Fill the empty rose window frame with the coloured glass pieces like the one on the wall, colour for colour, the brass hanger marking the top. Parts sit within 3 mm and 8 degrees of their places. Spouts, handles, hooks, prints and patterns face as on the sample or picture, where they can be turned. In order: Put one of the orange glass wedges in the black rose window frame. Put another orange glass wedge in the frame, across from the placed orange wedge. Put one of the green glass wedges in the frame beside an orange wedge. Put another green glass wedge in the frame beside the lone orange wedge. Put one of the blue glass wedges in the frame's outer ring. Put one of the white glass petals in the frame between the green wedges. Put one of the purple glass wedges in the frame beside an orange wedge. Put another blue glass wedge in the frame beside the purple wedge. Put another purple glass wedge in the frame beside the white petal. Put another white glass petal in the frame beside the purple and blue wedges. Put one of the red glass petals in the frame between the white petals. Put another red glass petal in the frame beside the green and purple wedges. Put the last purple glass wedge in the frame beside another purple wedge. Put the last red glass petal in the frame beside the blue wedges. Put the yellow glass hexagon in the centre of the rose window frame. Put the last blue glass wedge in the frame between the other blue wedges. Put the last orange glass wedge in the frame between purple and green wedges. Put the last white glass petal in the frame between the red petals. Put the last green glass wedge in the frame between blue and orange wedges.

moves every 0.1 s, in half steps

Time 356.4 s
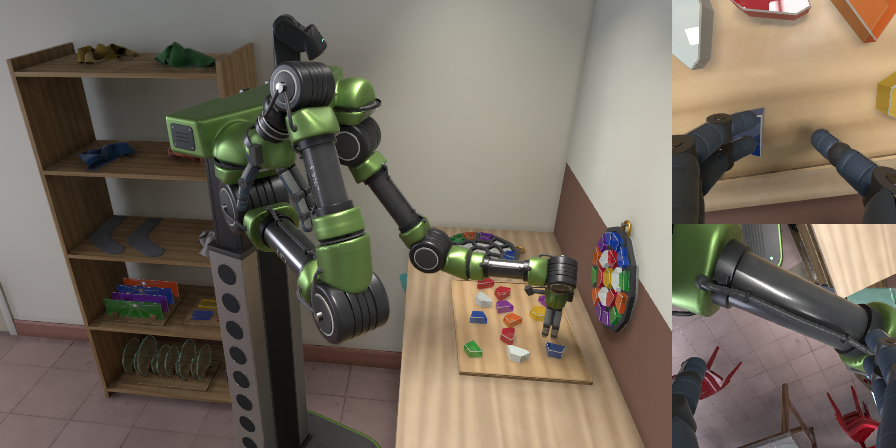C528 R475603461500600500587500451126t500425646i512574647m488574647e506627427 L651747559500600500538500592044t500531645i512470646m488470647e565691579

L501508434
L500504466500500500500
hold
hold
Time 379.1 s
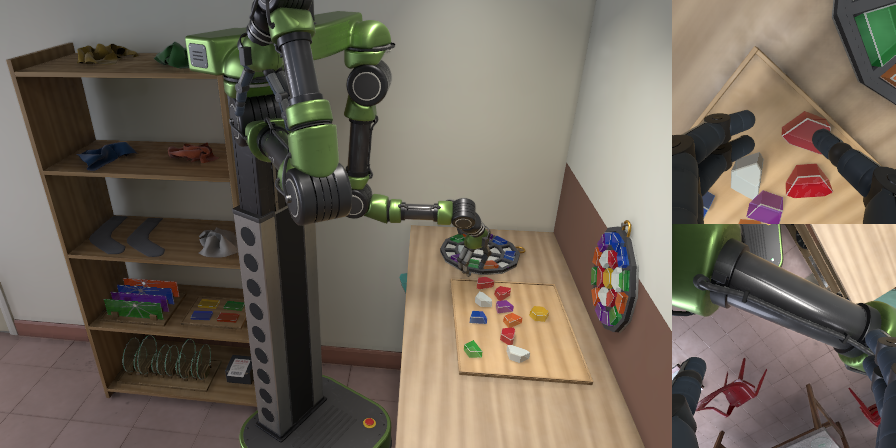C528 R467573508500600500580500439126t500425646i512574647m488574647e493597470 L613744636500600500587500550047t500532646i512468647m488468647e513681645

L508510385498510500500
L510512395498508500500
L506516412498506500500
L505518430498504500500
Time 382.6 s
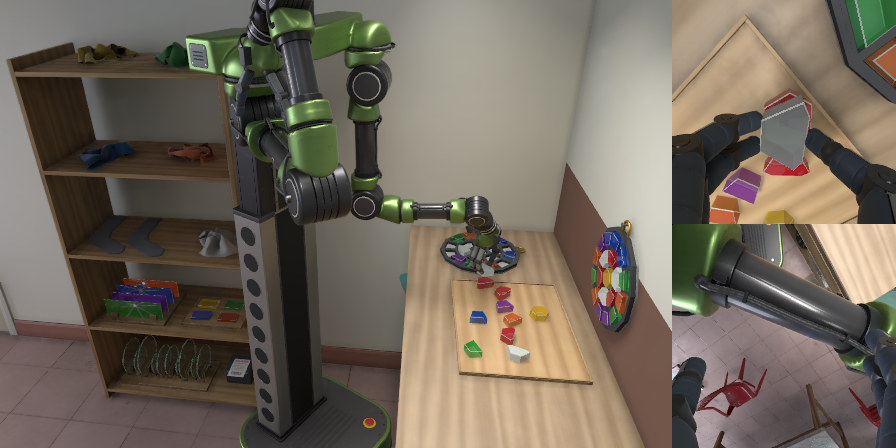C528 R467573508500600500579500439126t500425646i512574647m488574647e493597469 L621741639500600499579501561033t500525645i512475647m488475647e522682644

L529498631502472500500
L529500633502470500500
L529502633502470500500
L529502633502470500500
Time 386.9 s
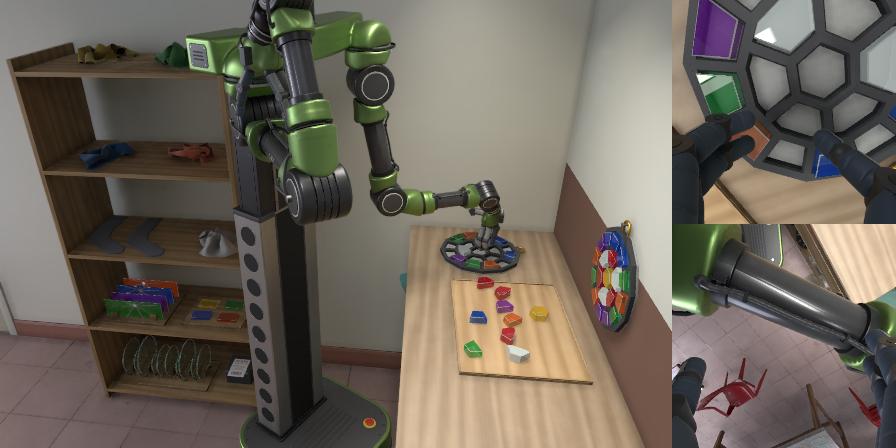C528 R468573508500600500579500439126t500425646i512574647m488574647e493597470 L634745676499600501567500574047t500533645i512469647m488469647e539681647

L485496367498544500500
L485498367498546500500
L483498367498546500500
L483500367498546498500
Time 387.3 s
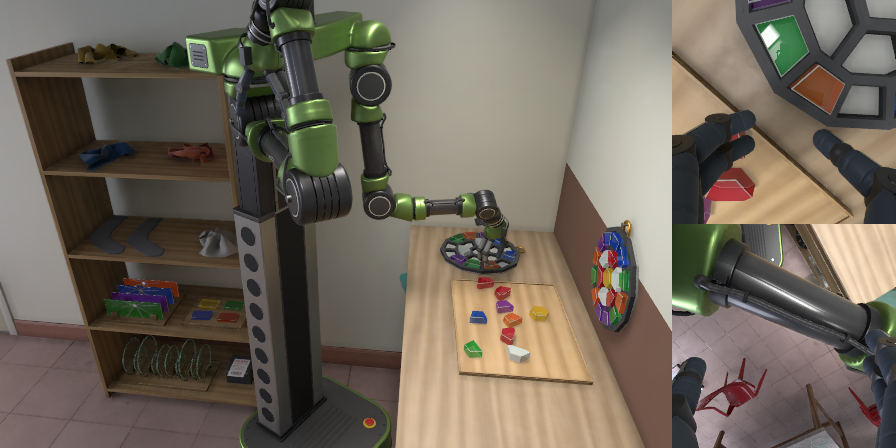C528 R468573508500600500580500439126t500425646i512574647m488574647e493597470 L631744652499600501585500553047t500533645i512469647m488469647e531682643

L485500369498546498500
L485500367498548500500
L487500366498548500500
L485502367498546500500
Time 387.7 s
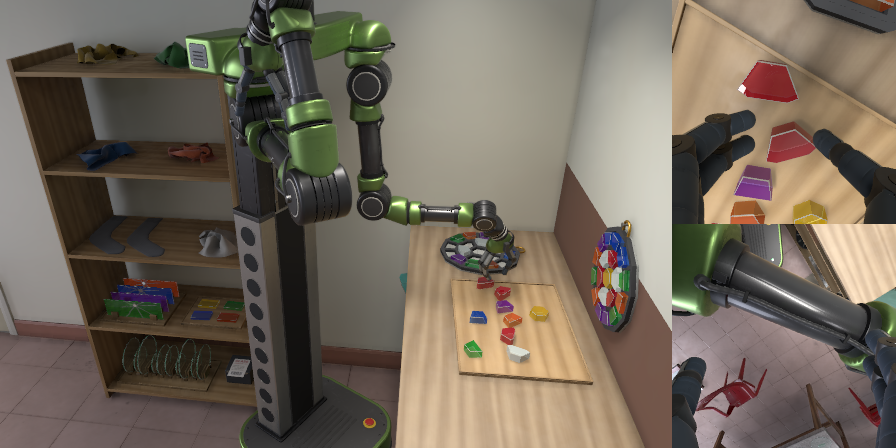C528 R467573508500600500580500439126t500425646i512574647m488574647e493597470 L629744628500600501597500526047t500533645i512469647m488469647e528682642

L485502369498546500500
L485502367496546501500
L487502368496546501500
L487502366498546500500
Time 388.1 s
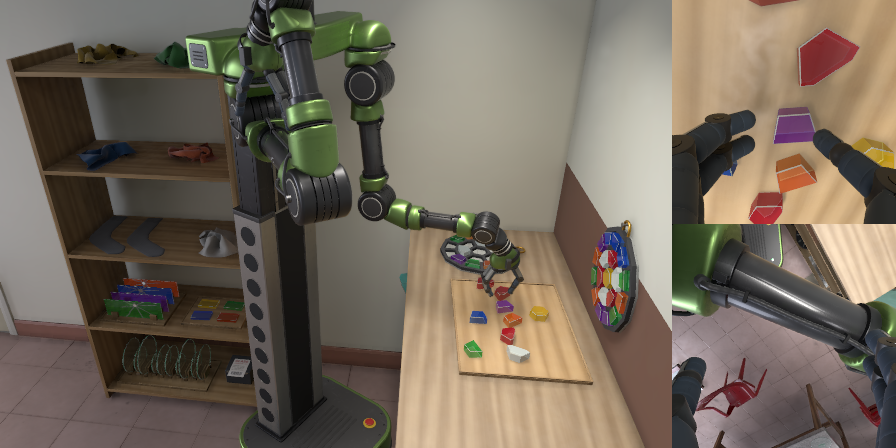C528 R467573508500600500580500439126t500425646i512574647m488574647e493597470 L626745604500600501600500498047t500533645i512469647m488469647e530682641

L487504368498544498500
L486506371498540498500
L485508379498536500500
L489508388498532500500
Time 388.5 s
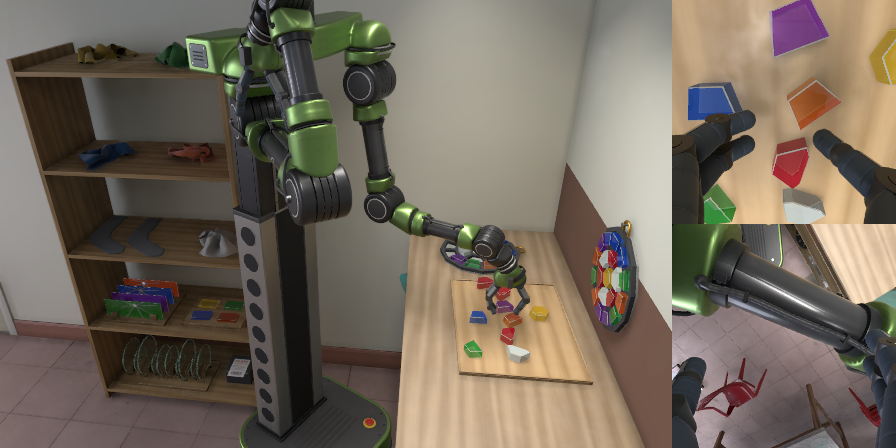C528 R467573508500600500580500439126t500425646i512574647m488574647e493597469 L624746581500600501596500473047t500533645i512469647m488469647e535681635

L489510407498526500500
L490512427498520500500
L493508457
hold
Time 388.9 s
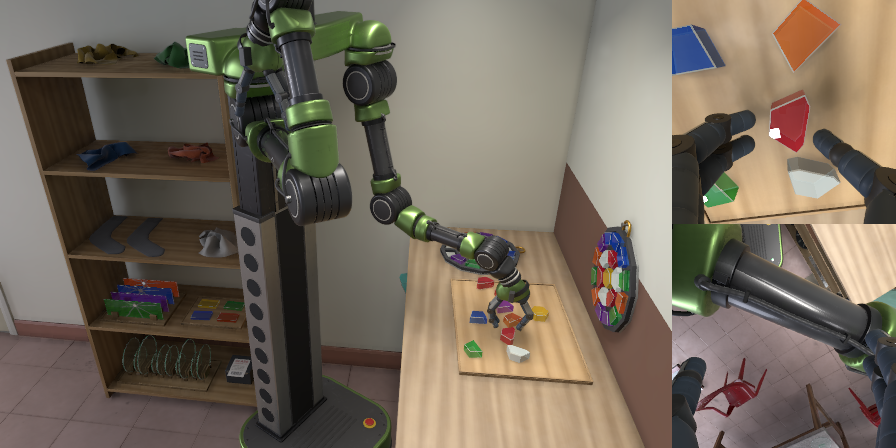C528 R467573508500600500580500439126t500425646i512574647m488574647e493597469 L622748568500600500593500463047t500533645i512469647m488469647e540680630

hold
hold
hold
hold
hold
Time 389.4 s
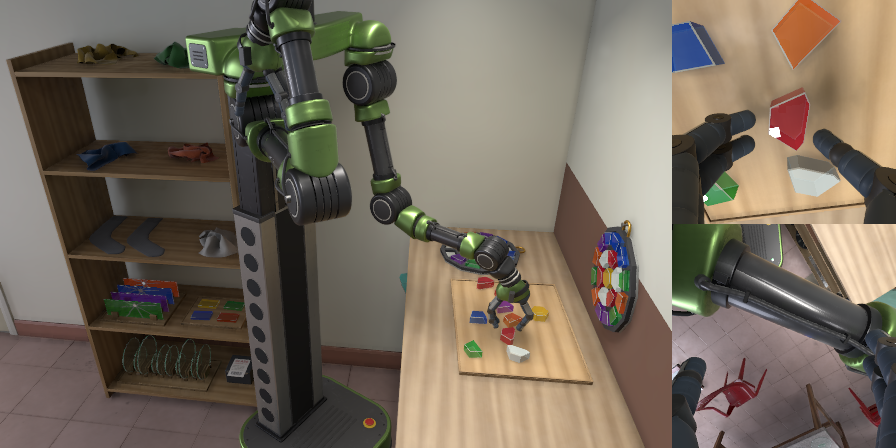C528 R467573508500600500579500439126t500425646i512574647m488574647e493597469 L622748568500600500593500463047t500533645i512469647m488469647e540680630

L502514502
L504528501
L502534502
L502528502t500496500i500505500m500505500
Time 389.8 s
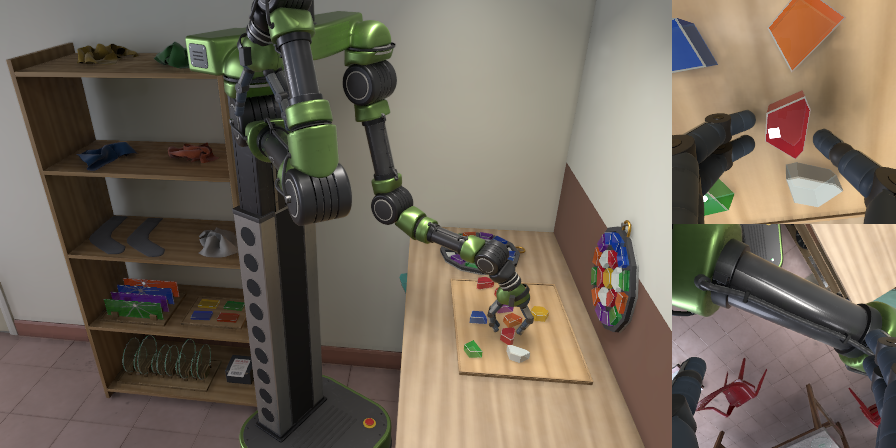C528 R467573508500600500579500439126t500425646i512574647m488574647e493597469 L623752568500600500593500463047t500533645i512469647m488469647e541679629

L500518502t500495500m500506500
L500510502t500495500i500506500m500506500
Lt500495500i500506500m500506500
Lt500495500i500506500m500506500
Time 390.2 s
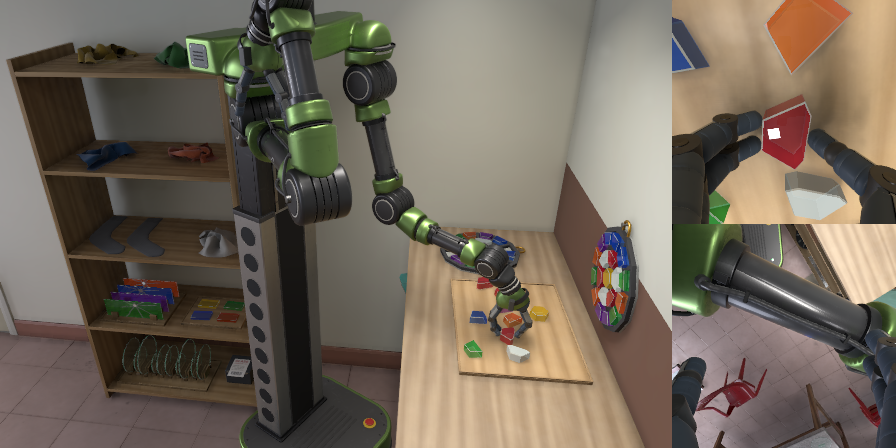C528 R467573508500600500580500439126t500425646i512574647m488574647e493597469 L623755568500600500593500463036t500528645i512475647m488475647e542679628

Lt500501500i500506500m500501500
Lt500497499i500503499m500503499
Lt500492498i500504498m500506498
L498498502t500488497i500506498m500507498
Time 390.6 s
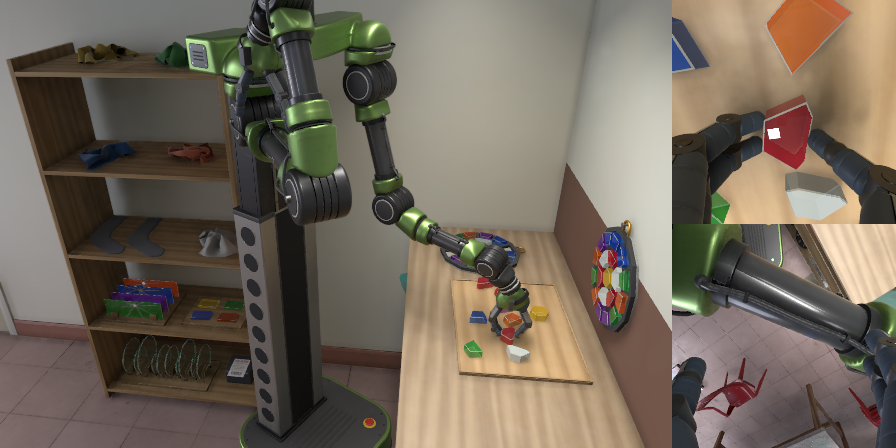C528 R467573508500600500579500439126t500425646i512574647m488574647e493597469 L623755568500600500593500463033t500527645i512476647m488477647e542679628

L498488502m500507498
L498474502i500508498m500508498
L500458502
L501448504500498500500
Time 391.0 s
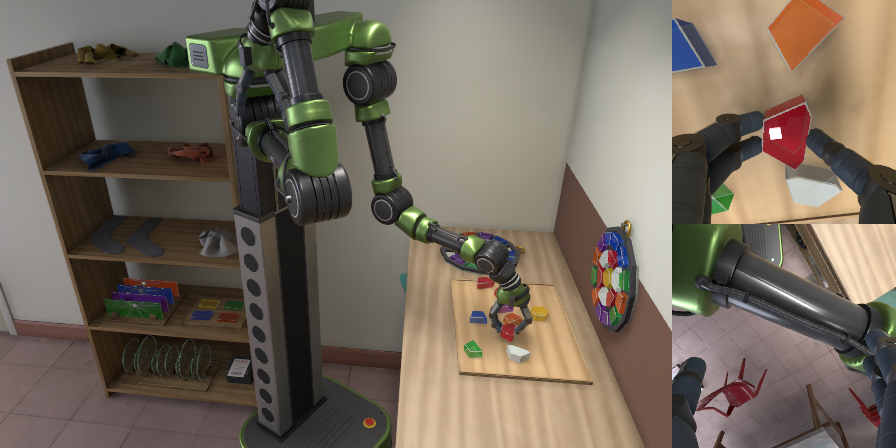C528 R467573508500600500580500439126t500425646i512574647m488574647e493597469 L623750568500600500593500463033t500526645i512476647m488476647e541679629

L500450512500486500500
L499458520500470500500
L499468535500460500500
L499476545500456500500
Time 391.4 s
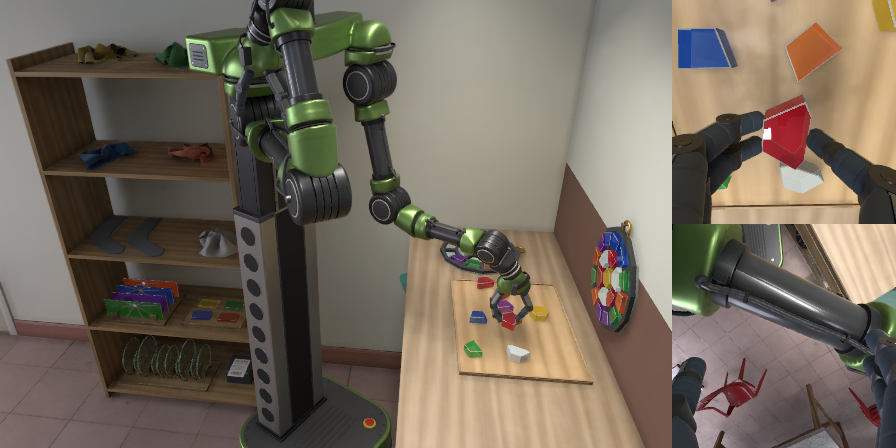C528 R467573508500600500579500439126t500425646i512574647m488574647e493597469 L623743572500600500598500480033t500526645i512476647m488476647e539680630

L499484557500454500500
L498490563500452500500
L497494573500452500500
L498496579500454500500
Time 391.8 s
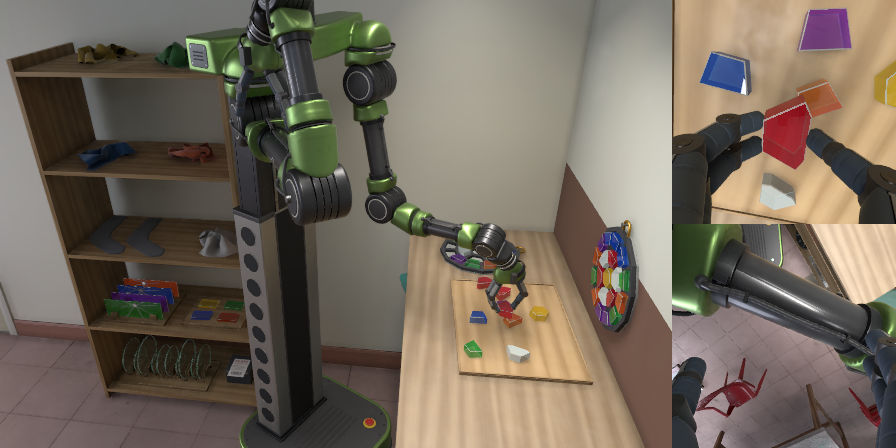C528 R467573508500600500579500439126t500425646i512574647m488574647e493597469 L623742583500600499600500509033t500526645i512476647m488476647e536681634

L500496587502454500500
L498498593502454502500
L499498599502452500500
L498500604500452500500
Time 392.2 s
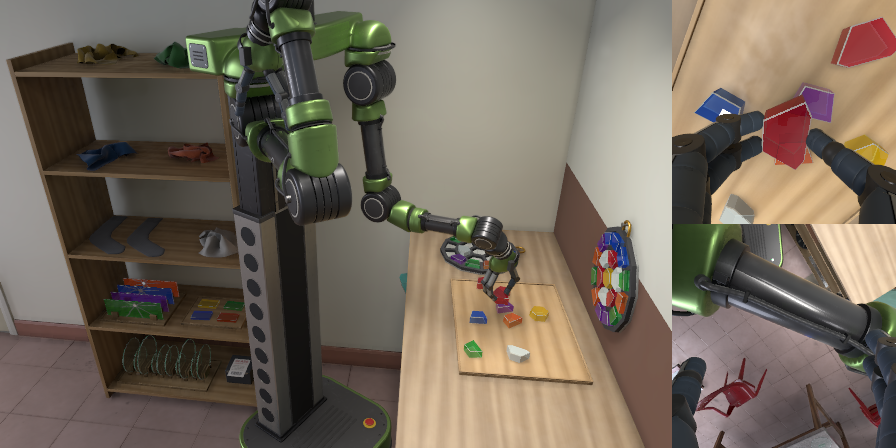C528 R467573508500600500579500439126t500425646i512574647m488574647e493597469 L623741600500600500593500537033t500526645i512476647m488476647e533681638

L499500608500454500500
L497500610500454500500
L497500612502454500500
L498500616502454500500
